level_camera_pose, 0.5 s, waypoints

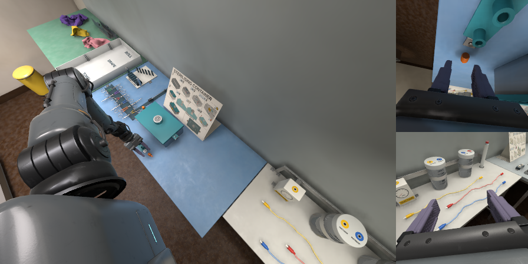R 275 648 -270, 94 35 4, 12 -21 -97, 94. L -328 879 301, 53 77 -36, 56 0 83, 40. Base. Head 57 64. Camera 927, 0 90 45, 100 0 0
R569662182594535504512479403094 L418720325553577464556500583040 B500500500 E500500

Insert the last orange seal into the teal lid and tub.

L420725325554576464556500583040
